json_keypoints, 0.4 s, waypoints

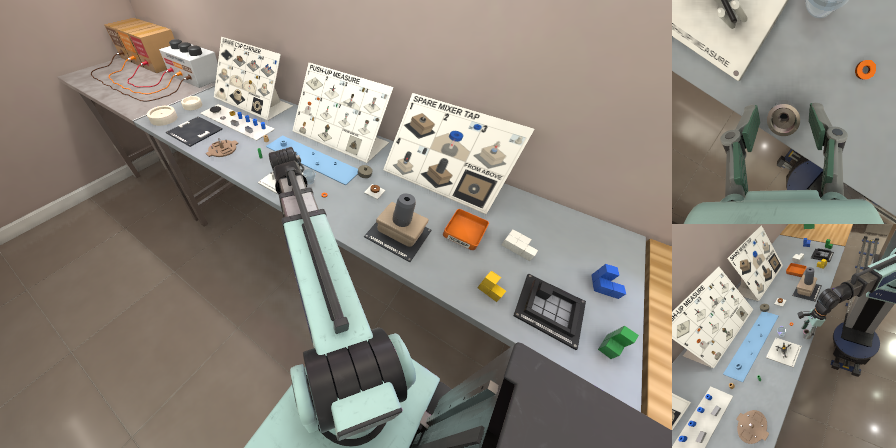R 560 -396 42, 22 -29 -93, -79 -61 0, 56. Camera 2 107 742, 39 -53 -75, -80 -60 0
{"arm": {"points": [534.1, -361.2, 154.0, 590.5, -373.1, 42.2, 530.4, -419.0, 42.4]}}

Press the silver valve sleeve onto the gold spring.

{"arm": {"points": [534.1, -361.2, 153.4, 575.0, -385.0, 41.6, 545.9, -407.2, 41.7]}}
